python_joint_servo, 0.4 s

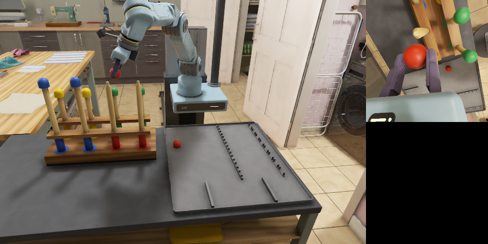R joints 22 44 -7 41 -54 106 -141, 620 -339 1218, -8 -43 -90, -99 16 1, 32. Torso joints 548. Base. Camera 1456 -220 1478, -86 11 -49, 12 99 1
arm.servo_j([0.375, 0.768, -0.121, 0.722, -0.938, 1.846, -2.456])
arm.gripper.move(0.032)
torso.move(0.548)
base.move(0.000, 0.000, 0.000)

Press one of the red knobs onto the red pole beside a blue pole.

arm.servo_j([0.384, 0.771, -0.117, 0.726, -0.932, 1.830, -2.452])
arm.gripper.move(0.000)
